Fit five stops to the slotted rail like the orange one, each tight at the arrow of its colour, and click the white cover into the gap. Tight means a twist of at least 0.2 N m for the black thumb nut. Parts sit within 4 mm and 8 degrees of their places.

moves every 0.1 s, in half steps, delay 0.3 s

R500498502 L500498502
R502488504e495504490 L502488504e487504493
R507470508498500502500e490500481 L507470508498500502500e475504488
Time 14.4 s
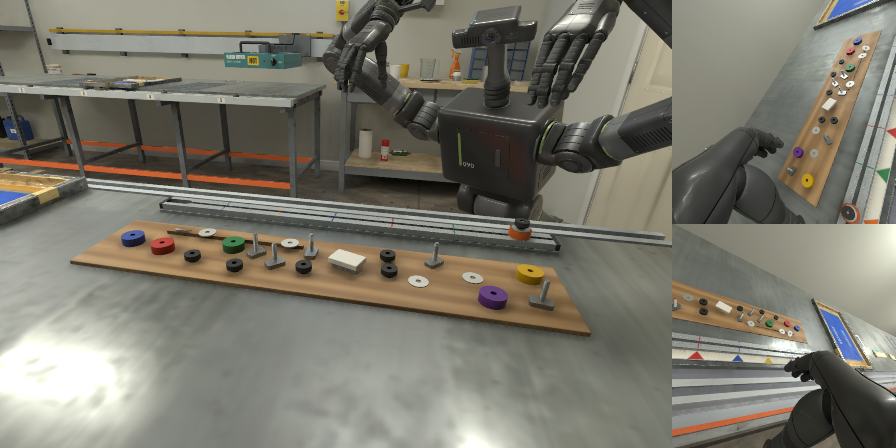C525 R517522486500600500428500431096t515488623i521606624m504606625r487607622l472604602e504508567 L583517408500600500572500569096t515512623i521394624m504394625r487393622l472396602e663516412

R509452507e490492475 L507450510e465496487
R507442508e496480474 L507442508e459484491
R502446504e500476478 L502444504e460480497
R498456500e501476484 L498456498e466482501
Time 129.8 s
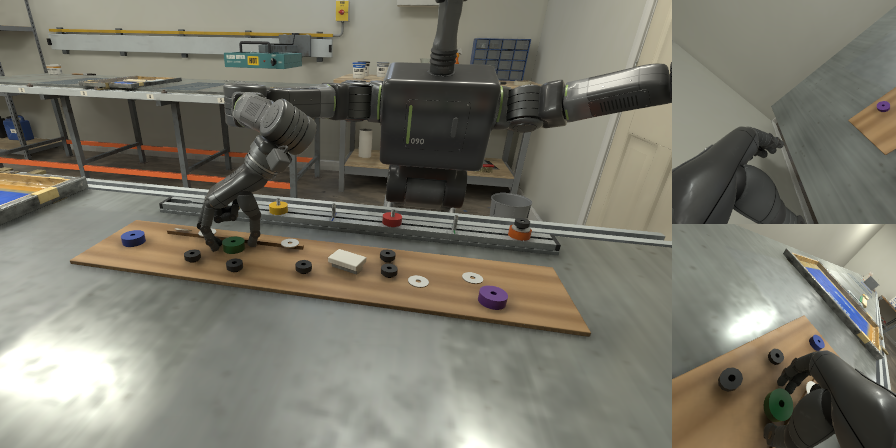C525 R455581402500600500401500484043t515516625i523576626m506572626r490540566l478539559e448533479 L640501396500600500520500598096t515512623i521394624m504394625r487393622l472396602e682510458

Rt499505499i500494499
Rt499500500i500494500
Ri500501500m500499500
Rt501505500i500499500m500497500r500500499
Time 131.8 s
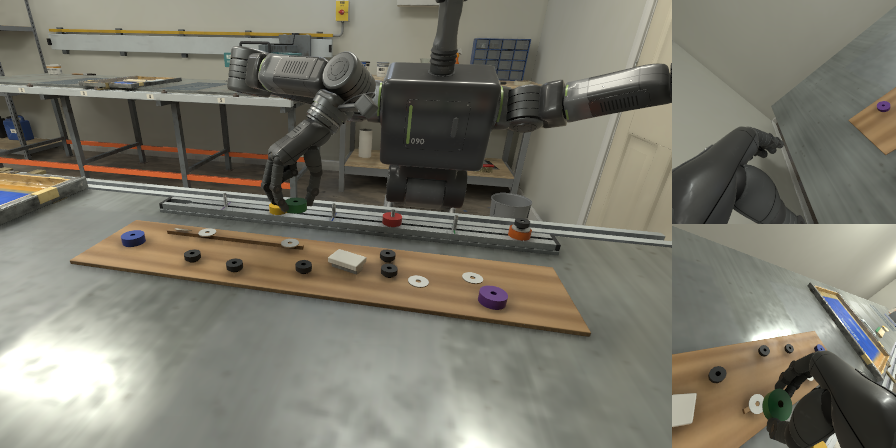C525 R488563408499600500411499454030t515522624i524568625m507567625r490542556l478541551e454514476 L640501396499600500520500598096t515512623i521394624m504394625r487393622l472396602e682510459

R610496524502468500500e544486467
R606498524502470500500e547492464
R606498522500470500500e552486466
R606496522500470498500
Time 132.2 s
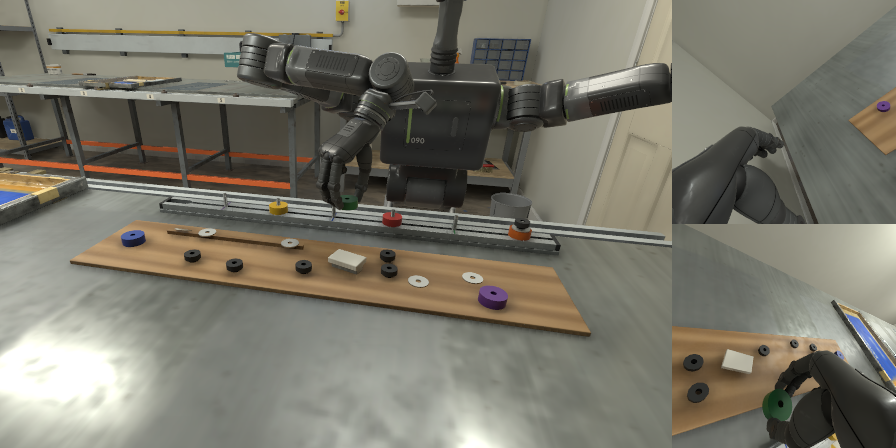C525 R508563412500600499421499438030t515522624i524568625m507567625r490542556l478541551e460510472 L640501396499600500520500598096t515512623i521394624m504394625r487393622l472396602e682510458

R606498524500468498500
R608496524500468498500
R602500522500470500500
R590502519500474500500
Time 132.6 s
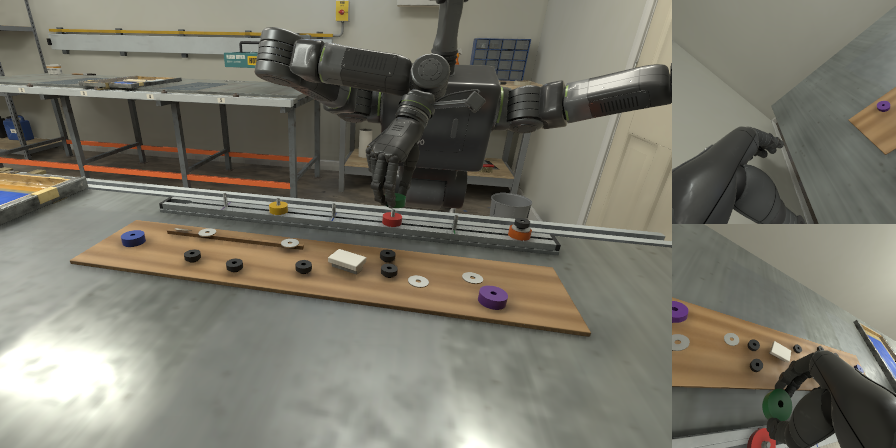C525 R533563417500600500439500421030t515522624i524568625m507567625r490542556l478541551e474507463 L640501396499600500520500598096t515512623i521394624m504394625r487393622l472396602e682510458

R569510515500480498500
R541520511500488498500
R516520505
hold
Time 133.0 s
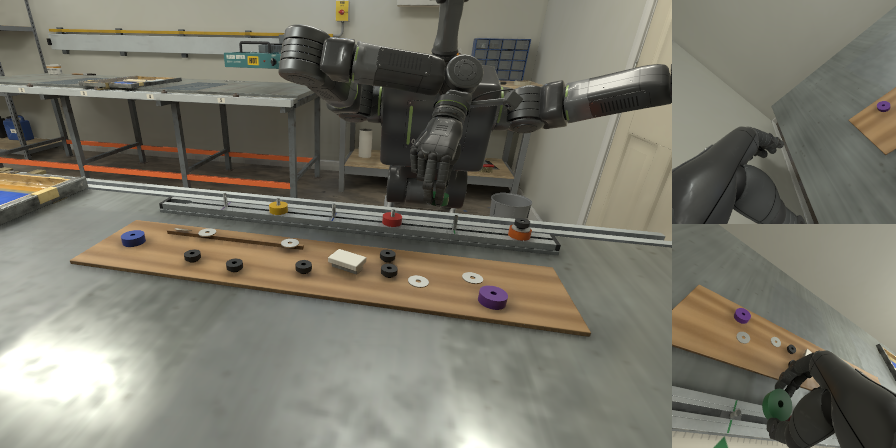C525 R552564421499600500455500411030t515522624i524568625m507567625r490542556l478541551e486507458 L640501396499600500520500598096t515512623i521394624m504394625r487393622l472396602e682510458

R500500502
hold
hold
hold
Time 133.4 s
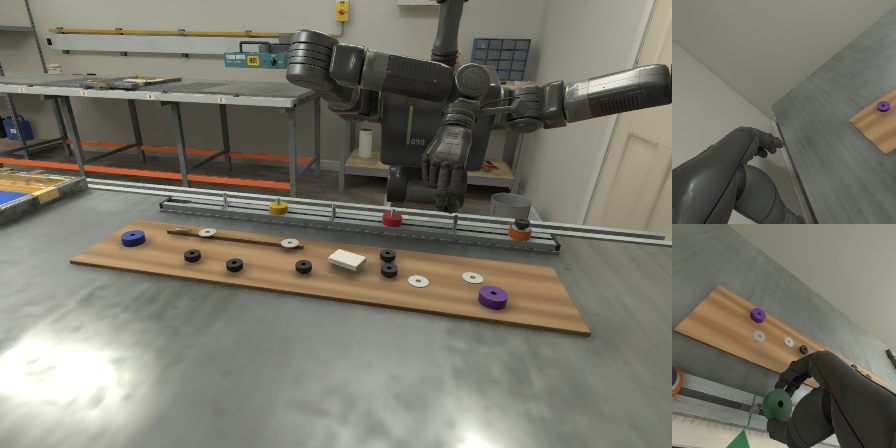C525 R554567421500600500456500410030t515522624i524568625m507567625r490542556l478541551e487508456 L640501396500600500520500598096t515512623i521394624m504394625r487393622l472396602e681510458

hold
R496498502
hold
R496498502
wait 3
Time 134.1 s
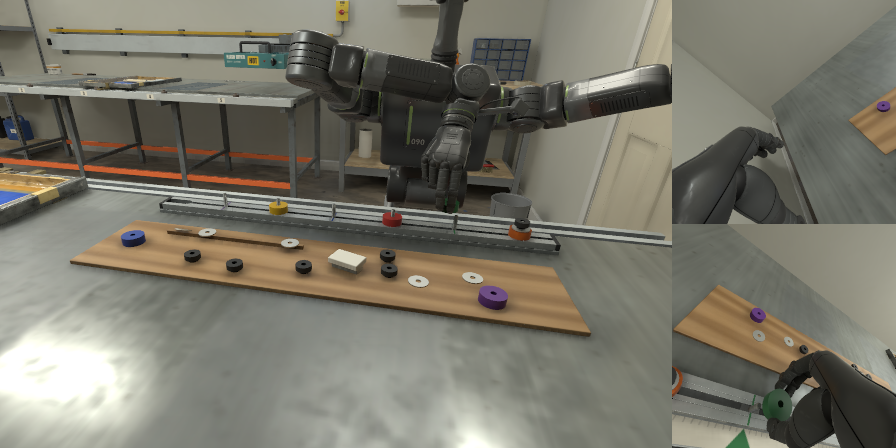C525 R554567421500600500456500410030t515522624i524568625m507567625r490542556l478541551e487508457 L640501396499600500520500598096t515512623i521394624m504394625r487393622l472396602e682510458

R500498502
R506500502
R510500501
R510502501
R508502501
R508502499
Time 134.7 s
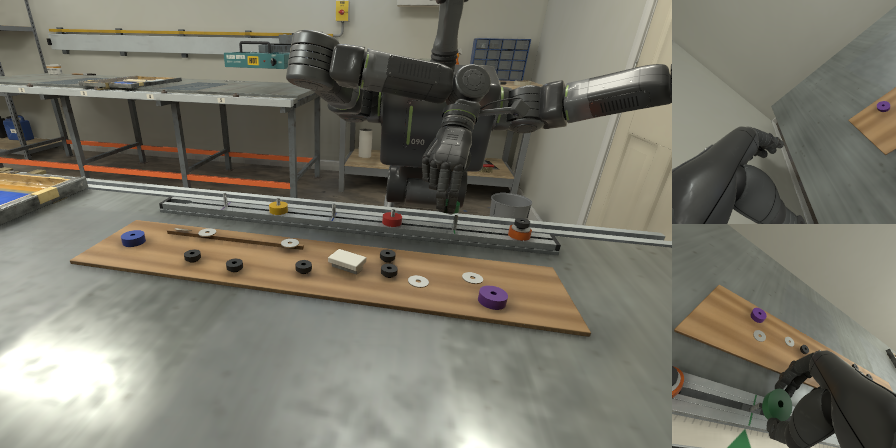C525 R555568421500600500456500410030t515522624i524568625m507567625r490542556l478541551e488509456 L640501396500600500520500598096t515512623i521394624m504394625r487393622l472396602e682510458

R508504499
R506506502
R506506502
R504506502
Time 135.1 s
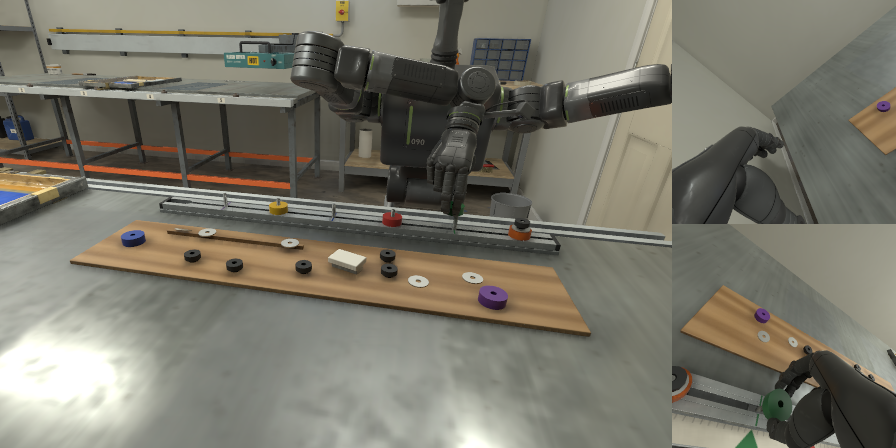C525 R557569420500600500456500410030t515522624i524568625m507567625r490542556l478541551e490509455 L640501396499600500520500598096t515512623i521394624m504394625r487393622l472396602e682510458

R502508502
R500510502
R498510502
R498510502
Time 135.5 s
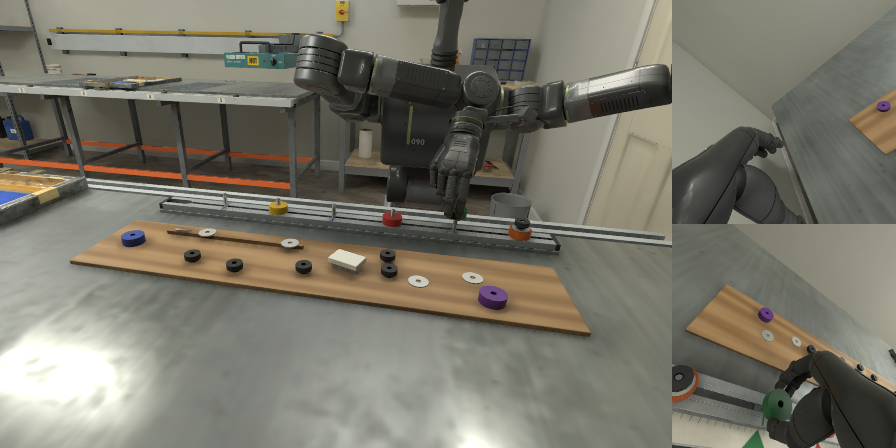C525 R558571420500600500456500410030t515522624i524568625m507567625r490542556l478541551e491510454 L640501396499600500520500598096t515512623i521394624m504394625r487393622l472396602e682510458

R498508502
R498508502
R498508502
R498510502
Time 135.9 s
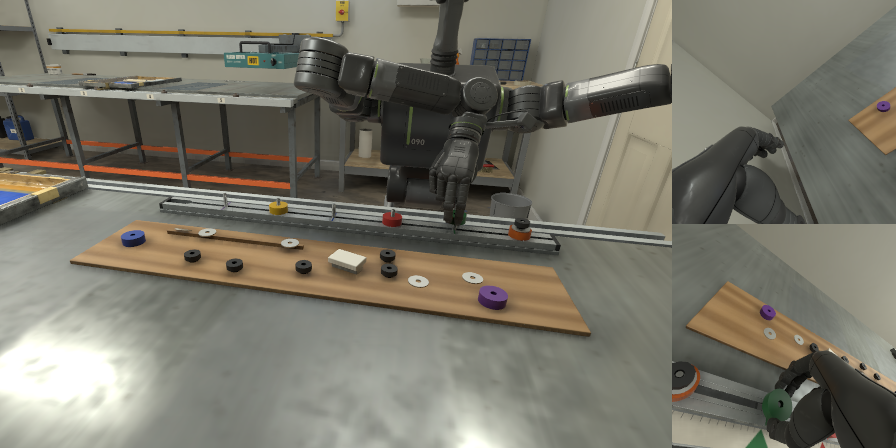C525 R558574420500600500456500410030t515522624i524568625m507567625r490542556l478541551e492512454 L640501396499600500520500598096t515512623i521394624m504394625r487393622l472396602e682510458

R498510502
R500510502
R500506502
R498502502
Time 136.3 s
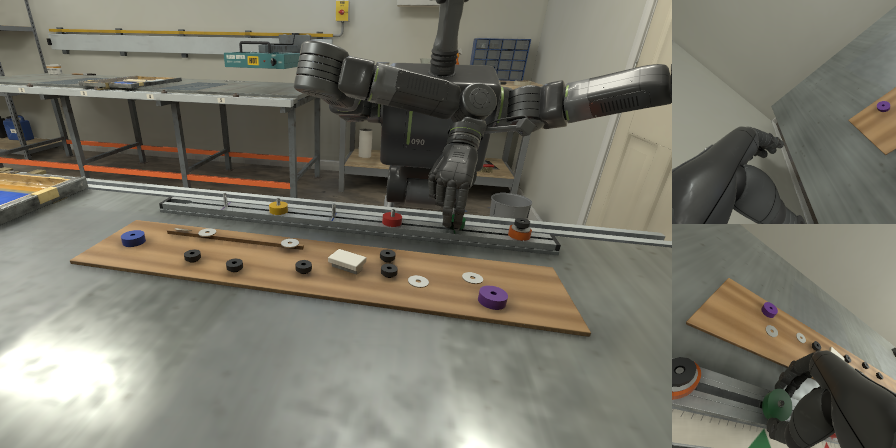C525 R558576420500600500456500410030t515522624i524568625m507567625r490542556l478541551e492513454 L640501396499600500520500598096t515512623i521394624m504394625r487393622l472396602e682510458

hold
hold
hold
R500498502500496500500t501505499i499497499m500497499
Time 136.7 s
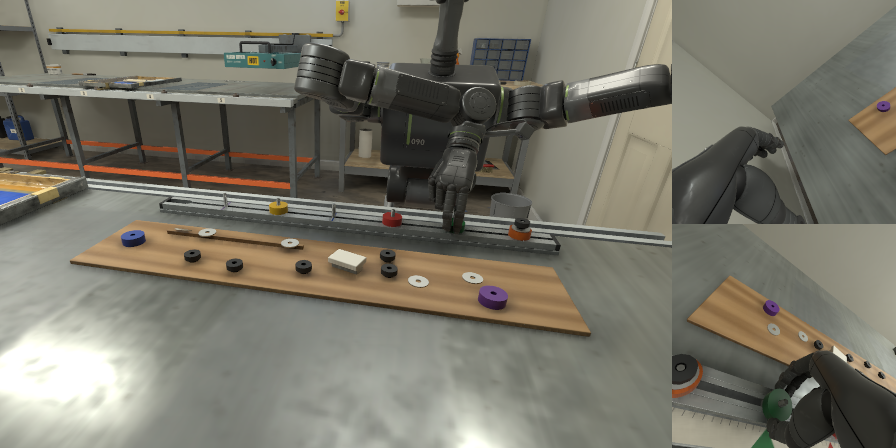C525 R558577420500600500456500410030t515522624i524568625m507567625r490542556l478541551e492514453 L640501396499600500520500598096t515512623i521394624m504394625r487393622l472396602e682510458

R500498502500492500500t500501500i500499500m500499500
R498498502500490500500t500499500i500501500m500501500
R498496502500490500500t500499500i500502500m500502500
R498494502500490500500t500498500i500503500m500503500
R498490502500490500500t500498500i500503500m500503500
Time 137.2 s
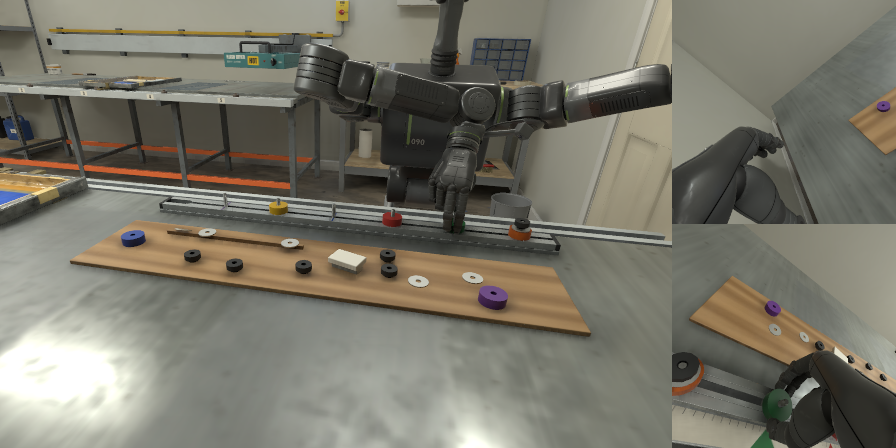C525 R558578420500600500459500409032t515521624i524568625m507568625r490542556l478541551e491514454 L640501396499600500520500598096t515512623i521394624m504394625r487393622l472396602e682510458

R498472502t500493500i500509500m500510500r500498502l500499502
R498454502t500488500i500514500m500514500r500498506l501498505
R500440494500498500500t500490500m500513500r500500505l500499504
R499438482500496500500t500495500i500507500r500500503
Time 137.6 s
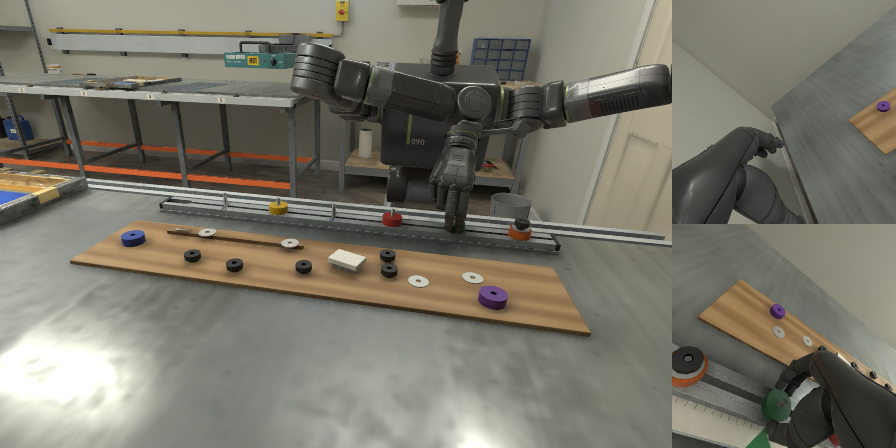C525 R558576420500600500466500406038t515518624i524572625m507571625r490542556l478541551e489512454 L640502396499600500520500598096t515512623i521394624m504394625r487393622l472396602e682510458

R498454448500490498500r500500502l500500502
R498476418500486498500r500500502
R496490400500484500500r500500502
R498496396498482500500r500500502l501500502
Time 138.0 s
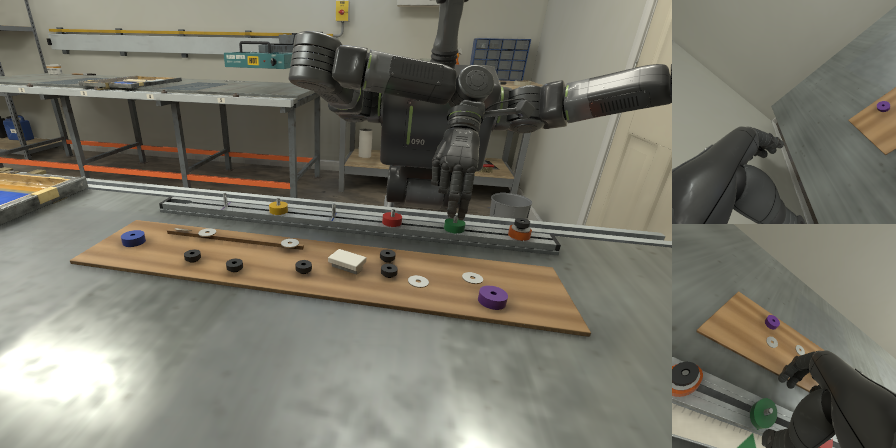C525 R558565417500600500468500405061t515508624i524585625m507585625r490541561l478540555e488508456 L640501396499600500520500598096t515512623i521394624m504394625r487393622l472396602e682510458

R500498394498480500500r500500502
R498498394498480500500r500500502
R498498394498480500500l500500501
R498500398498482498500r500499501
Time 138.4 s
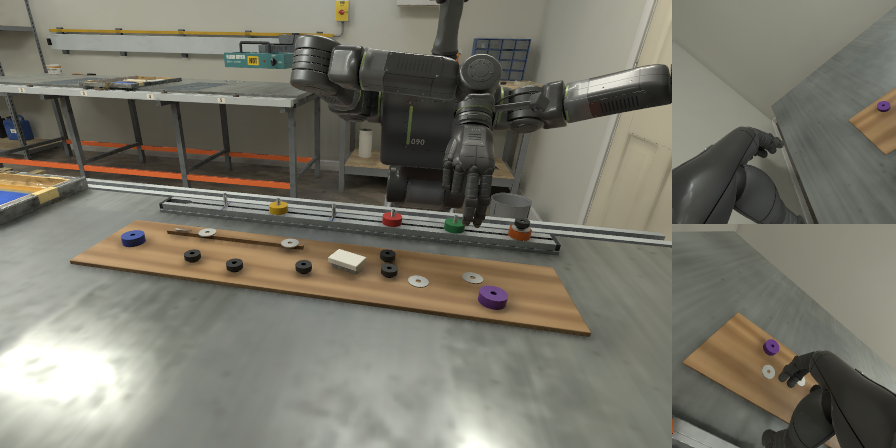C525 R558563397500600501480501402062t515508624i524585625m507585625r490541564l478539558e491512454 L640502396500600500520500598096t515512623i521394624m504394625r487393622l472396602e682510458

R499510408498484498500
R498520422498486498500
R500528452
R500530480496496500500
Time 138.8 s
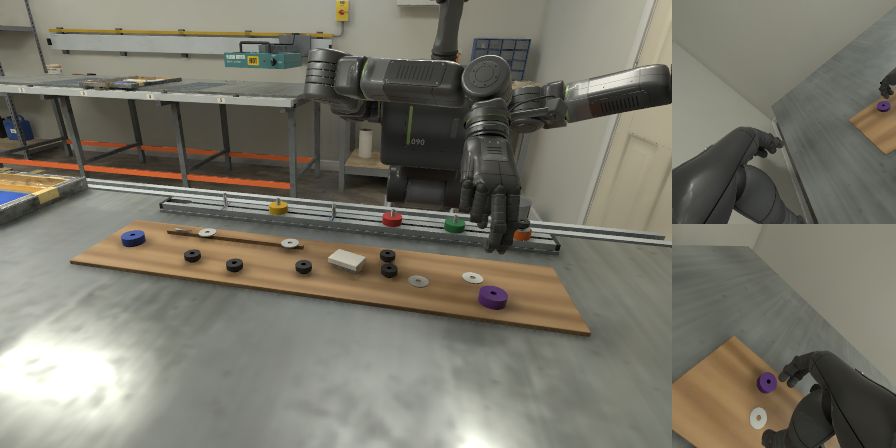C525 R558563375500600501493501400062t515508624i524585625m507586625r490540566l478539559e500518451 L640501396500600500520500598096t515512623i521394624m504394625r487393622l472396602e682510458

R500520498
hold
hold
hold
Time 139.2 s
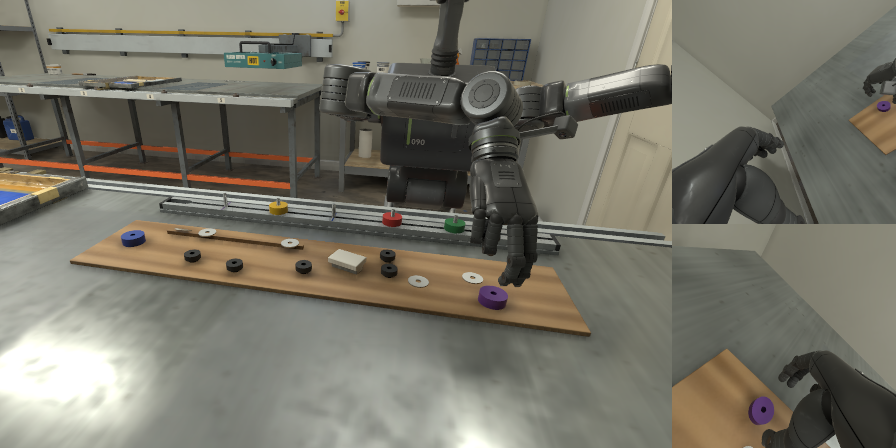C525 R558569366500600500498500400062t515508624i524585625m507586625r490540566l478539559e504522449 L640502396500600500520500598096t515512623i521394624m504394625r487393622l472396602e682510458

R498514502t500503500i500497500m500497500
R498530502t500505500i500495500m500495500e504532496
R498540502m500495500e502538496
R498540502t500504500i500495500m500495500
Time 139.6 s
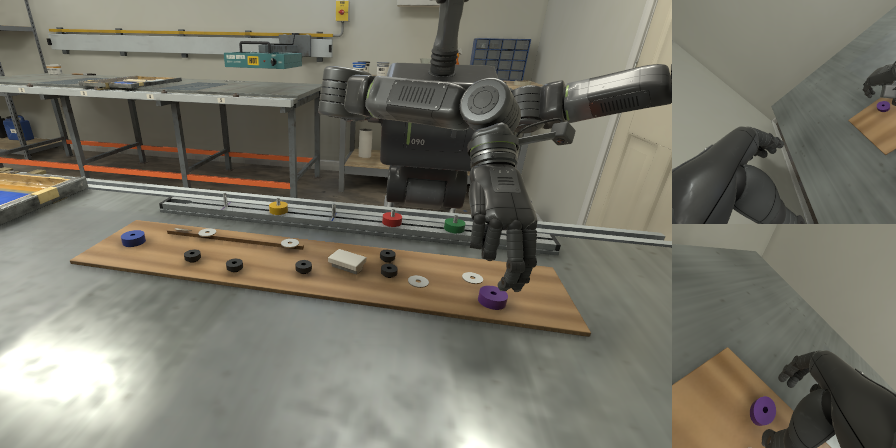C525 R558570366500600500498500400061t515508624i524585625m507585625r490540566l478539559e503523449 L640501396499600500520500598096t515512623i521394624m504394625r487393622l472396602e682510458

R498534504t500504500i500495500m500495500
R498526502t500504500i500495500m500495500
R498512502t500504500i500495500m500495500
Rt500504500i500494500m500495500
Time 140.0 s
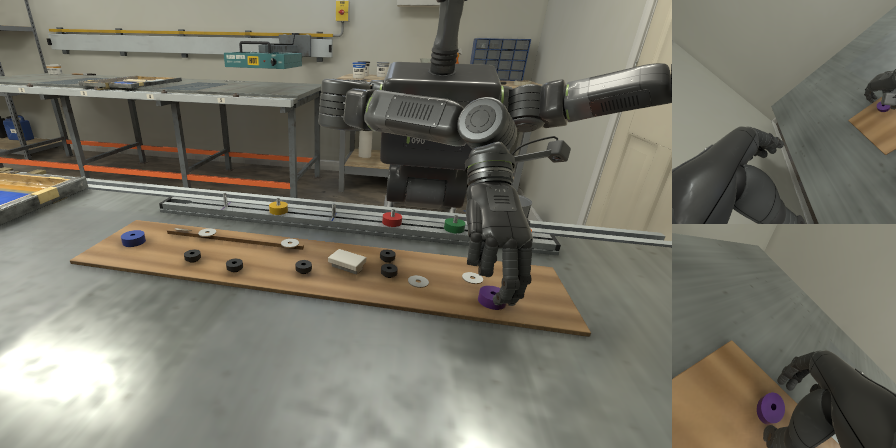C525 R558578366500600500498500400050t515514624i524579626m507579625r490540566l478539559e503529449 L640502396500600500520500598096t515512623i521394624m504394625r487393622l472396602e682510458

Rt500504500i500495500m500495500
Rt500504500i500494500m500495500
Rt500504500i500494500m500495500
Rt500499500i500494500m500495500
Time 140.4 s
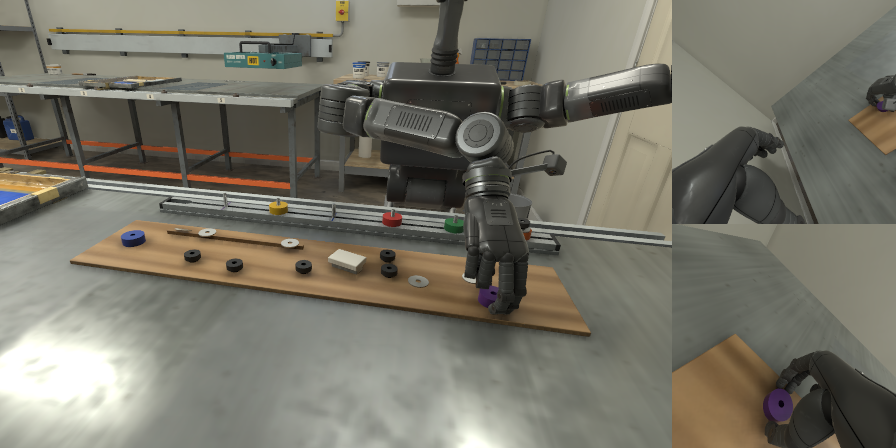C525 R558581366500600500498500400040t515518624i524573626m507574625r490540566l478539559e503530448 L640501396499600500520500598096t515512623i521394624m504394625r487393622l472396602e682510458

Rt500499500i500499500m500494500
Rt500505499i499498499m500499499
Rt501512498i499497499m500499499r500501498l501500499
Rt501511498r500500497l501500497
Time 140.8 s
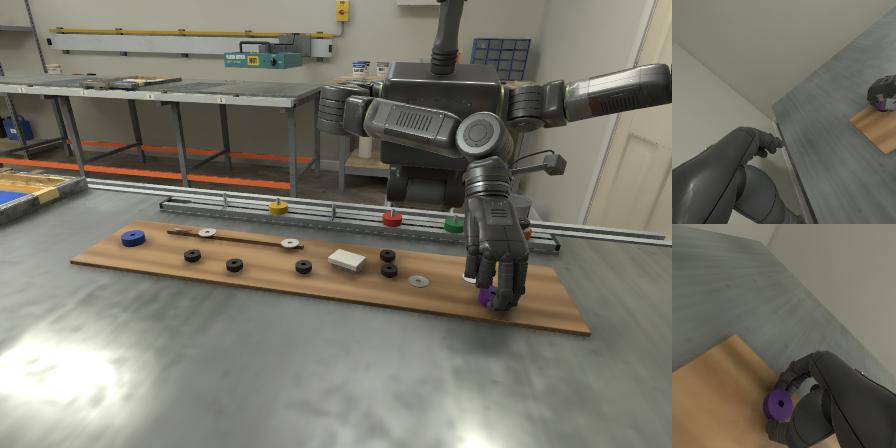C525 R558581366500600500498500400033t515519625i524567626m507568626r490540566l478539559e503530448 L640501396499600500520500598096t515512623i521394624m504394625r487393622l472396602e682510458

Ri500496499m500497499
R500484502r500500497
R500458502i499495499r500500497l500500498
R496430504l500500498
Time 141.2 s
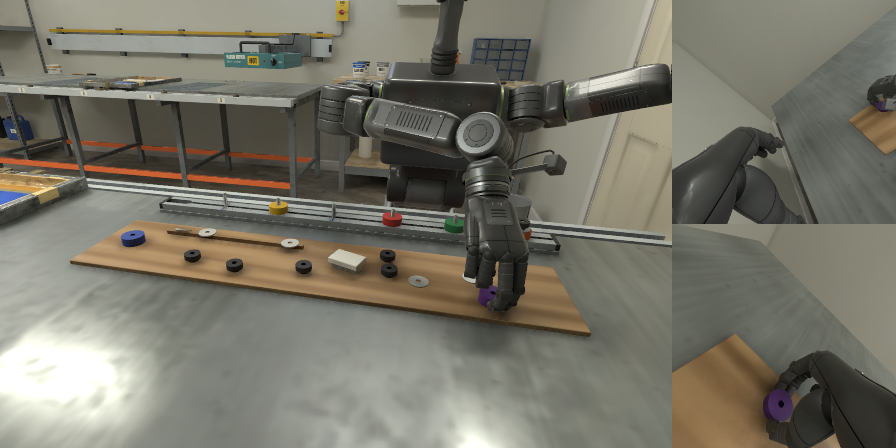C525 R558581366500600500498500400032t515521624i524568626m507568625r490540564l479540557e503530448 L640501396499600500520500598096t515512623i521394624m504394625r487393622l472396602e682510458

R491412509r500500497l500501498
R470422522500502500500t500509499i499494499m499496499l501501498
R439450541500506500500t500510498i499493498m499495498r500501497l501501498
R412478557502508500500l500501498
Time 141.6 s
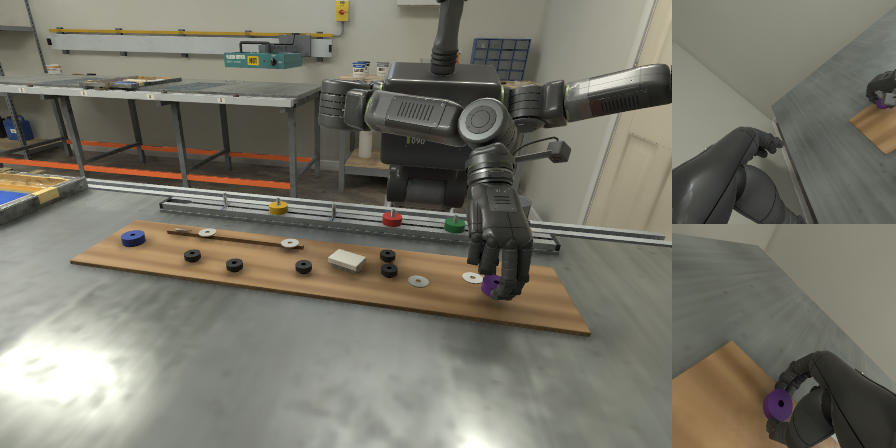C525 R558572366500600500498500400031t515521624i524568626m507568625r490540561l479540555e502524449 L640501396499600500520500598096t515512623i521394624m504394625r487393622l472396602e682510458

R401492564502508500500t501511498
R399496566502508500500r500501499l500501499
R399498566500508500500r500501499
R401498566500508500500
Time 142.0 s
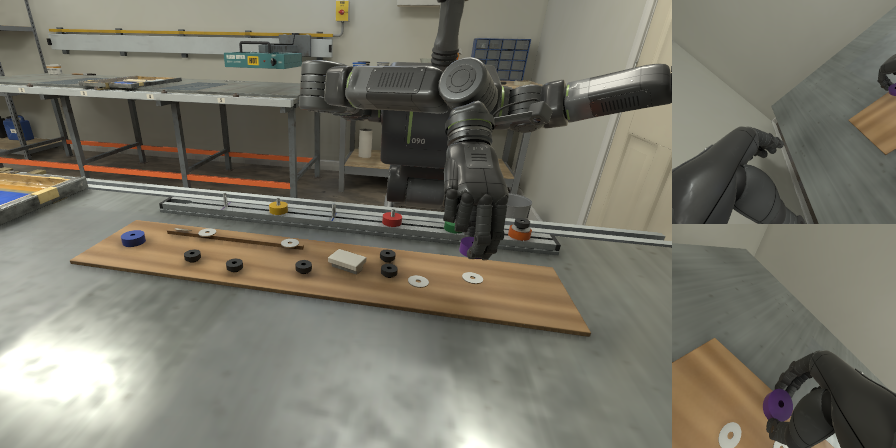C525 R545563374500600500494500400031t515521624i524567625m506567625r490541558l479541552e484519454 L640501396499600500520500598096t515512623i521394624m504394625r487393622l472396602e682510458

R399498566502508500500
R401498566502508500500r499501499l500500499
R399498566502508500500
R401498566502508500500
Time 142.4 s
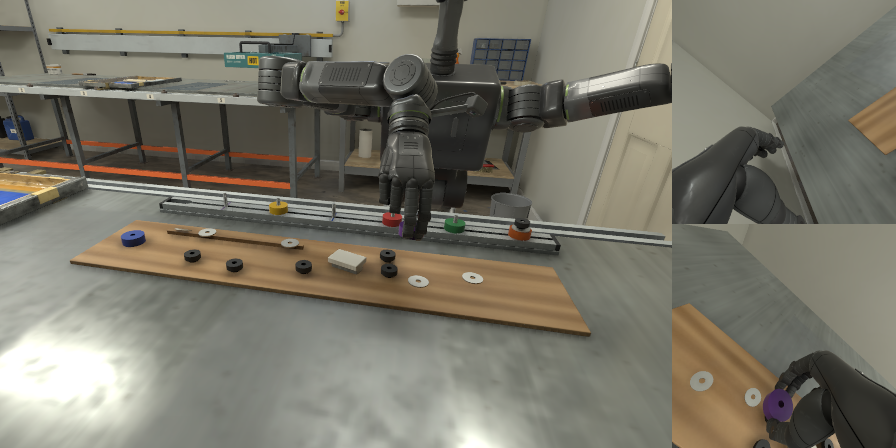C525 R525563387500600499488499401031t515521624i524567625m506567625r490542557l478542551e464519465 L640501396499600500520500598096t515512623i521394624m504394625r487393622l472396602e682510458

R399498566502508500500
R401498566500508500500
R399498566500510500500
R401498566500510500500
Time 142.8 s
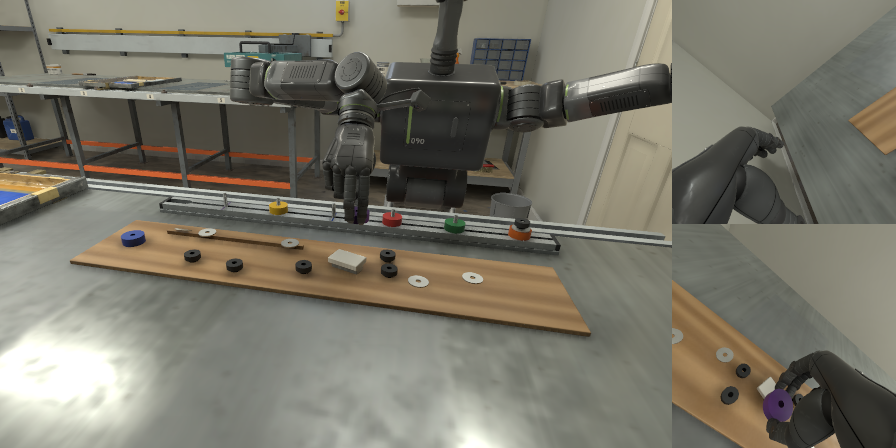C525 R505563400500600500483500401031t515521624i524567625m506567625r489542556l478542551e448521481 L640501396499600500520500598096t515512623i521394624m504394625r487393622l472396602e682510458

R399498566502508500500
R403496566502508500500
R401496566502508500500
R401498566500508500500
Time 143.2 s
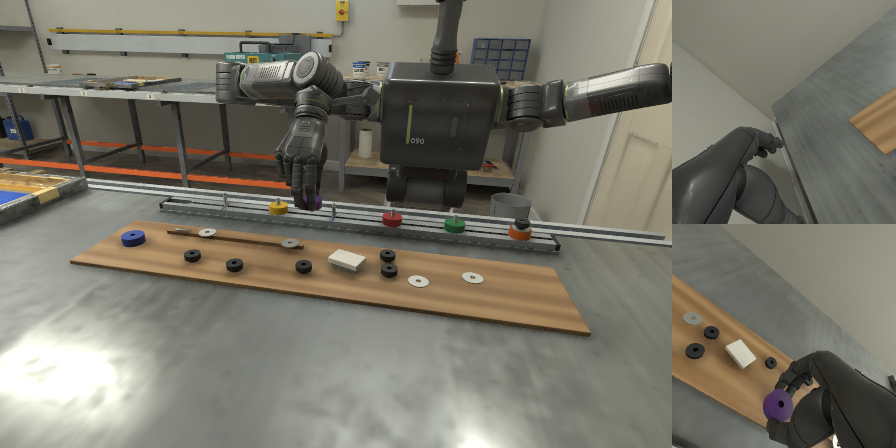C525 R484563413500600499476499403031t515521624i524567625m506567625r489542556l478542551e436525500 L640501396499600500520500598096t515512623i521394624m504394625r487393622l472396602e682510458

R403498564500508502500
R401496564500508502500
R403496564500508500500
R407500563502508500500
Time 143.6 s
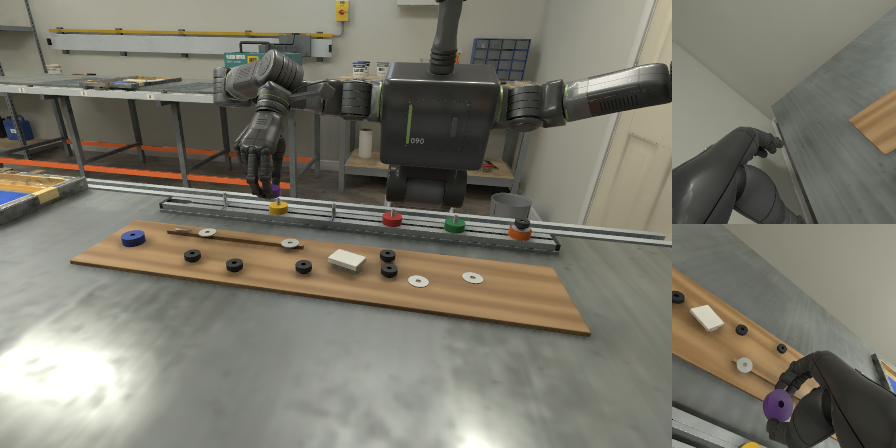C525 R464563426500600500471500404031t515521624i524567625m506567625r489542556l478542551e431529521 L640501396499600500520500598096t515512623i521394624m504394625r487393622l472396602e682510458

R410502559502508500500
R431510545500506500500
R456520529
R483520515
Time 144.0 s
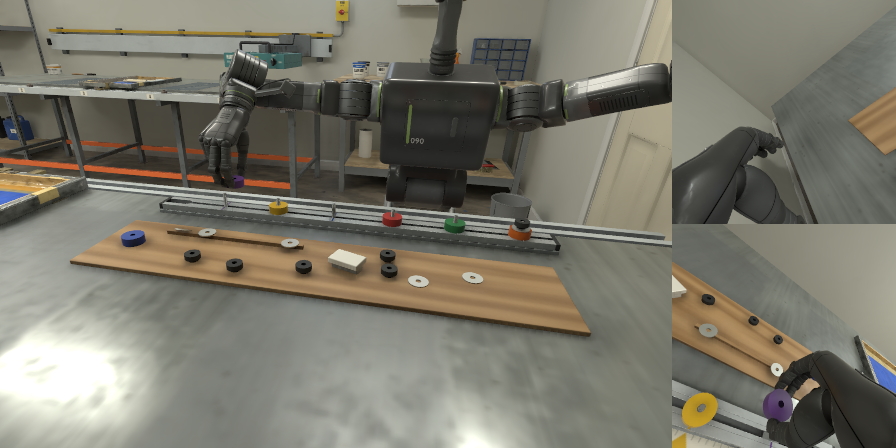C525 R444563439500600500466500406031t515521624i524567625m506567625r489542556l478542551e431533538 L640501396500600500520500598096t515512623i521394624m504394625r487393622l472396602e682510458

R494510506t500511498m501497499r500501500
R500500502
hold
hold
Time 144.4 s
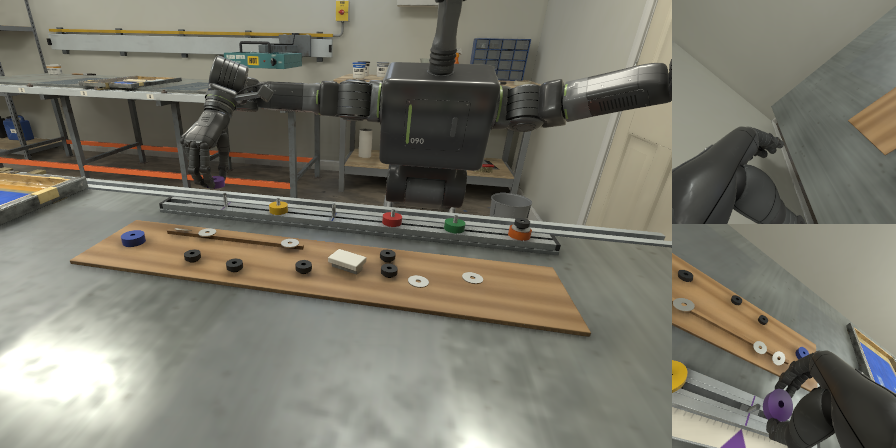C525 R436567444500600500464500407031t515521624i524567625m506567625r489542556l478542551e431535544 L640501396500600500520500598096t515512623i521394624m504394625r487393622l472396602e682510458

hold
hold
R504496500
hold
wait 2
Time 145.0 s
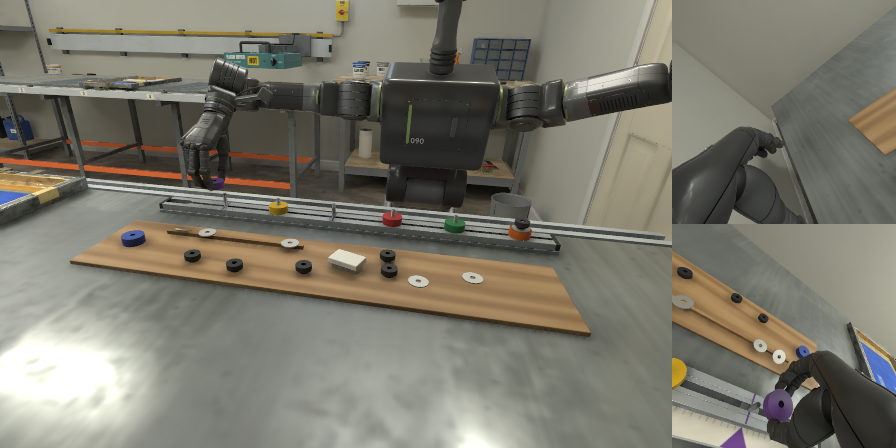C525 R436567444500600500464500407031t514521624i524567625m507567625r490543556l478542551e431535543 L640501396500600500520500598096t515512623i521394624m504394625r487393622l472396602e682510458

R504498502
R508500501
R512500501
R512500501
R512500501
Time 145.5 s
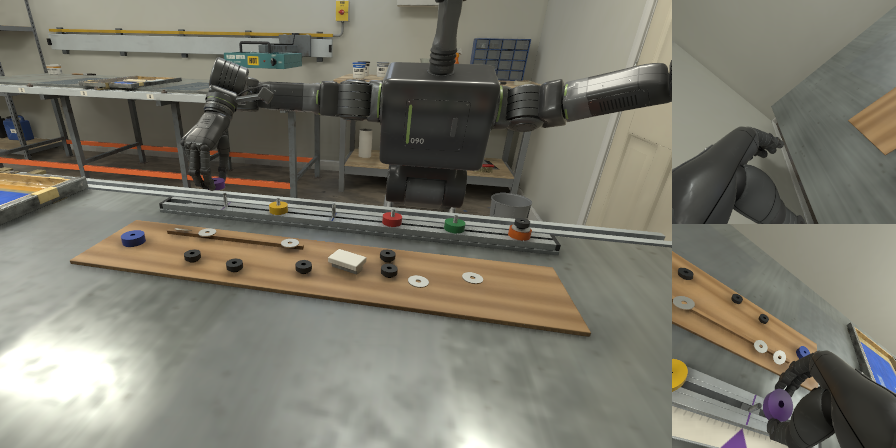C525 R436567444500600500464500407031t514521624i524567625m507567625r490543556l478542551e431535543 L640501396500600500520500598096t515512623i521394624m504394625r487393622l472396602e682510458

R512502501
R512504501
R510506501500502500500
R508508501
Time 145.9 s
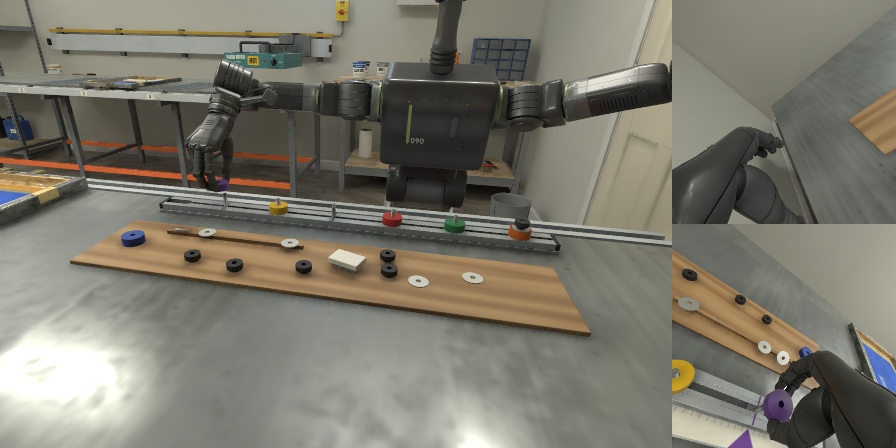C525 R439568444500600500464500407031t514521624i524567625m507567625r490543556l478542551e431535543 L640501396500600500520500598096t515512623i521394624m504394625r487393622l472396602e682510458

R506508500t502511498m499496499
R504508500
R502508502
R502508502
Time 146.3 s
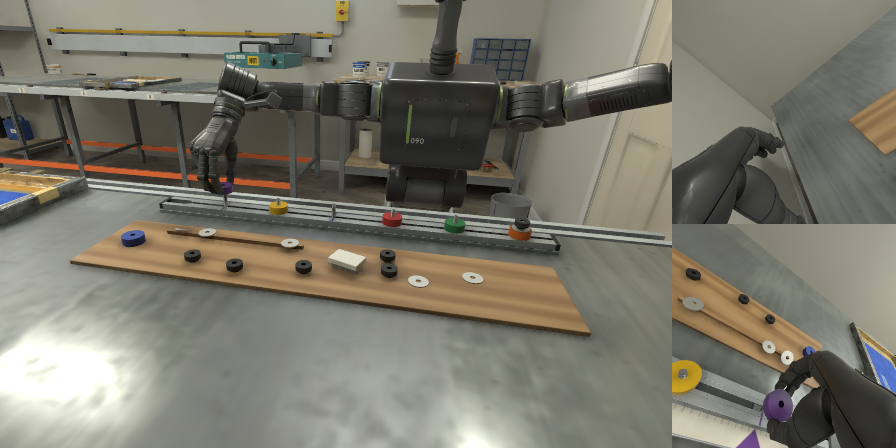C525 R440570444500600500463500407031t514521624i524567625m507567625r490543556l478542551e431535543 L640501396500600500520500598096t515512623i521394624m504394625r487393622l472396602e682510458

R500508502
R500508502
R500510502
R502510502
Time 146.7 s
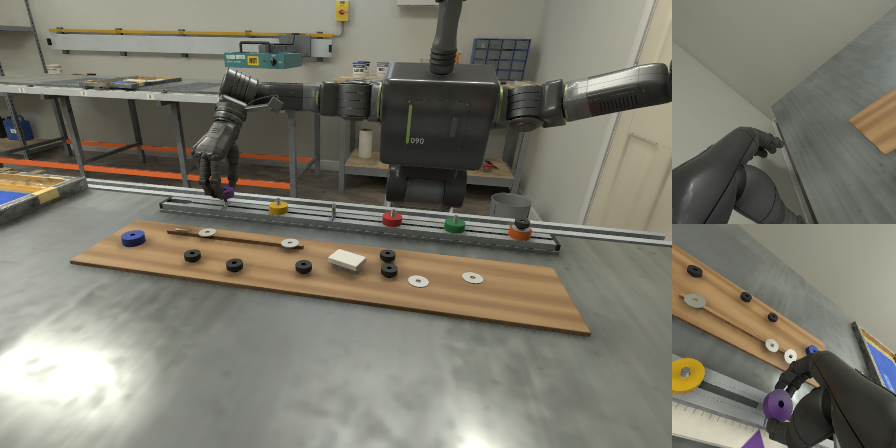C525 R441572444500600500463500407031t515521624i524567625m506567625r490543556l478542551e431535543 L640501396500600500520500598096t515512623i521394624m504394625r487393622l472396602e682510458

R502510502
R500508502
R500508502
R500506502
